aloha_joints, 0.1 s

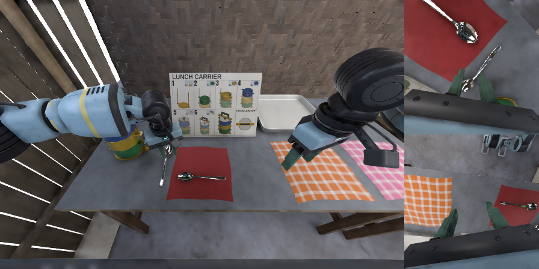R joints 128 59 -85 128 103 -98 51, 389 -244 1014, 1 0 -100, -34 94 0, 61. L joints 119 31 -97 100 -90 83 -87, 503 124 890, 0 -1 -100, -41 91 -1, 31. Torso joints 400. Base. Head 0 46. Camera 197 0 1306, 70 0 -72, 0 -100 0
[2.070, 0.545, -1.700, 1.746, -1.567, 1.444, -1.521, 0.28, 2.240, 1.022, -1.481, 2.232, 1.804, -1.706, 0.882, 0.55, 0.400, 0.000, 0.000, 0.000, 0.001, 0.799]

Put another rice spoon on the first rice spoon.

[2.055, 0.567, -1.705, 1.730, -1.578, 1.435, -1.705, 0.28, 2.240, 1.021, -1.481, 2.232, 1.804, -1.706, 0.882, 0.55, 0.400, 0.000, 0.000, 0.000, 0.001, 0.799]
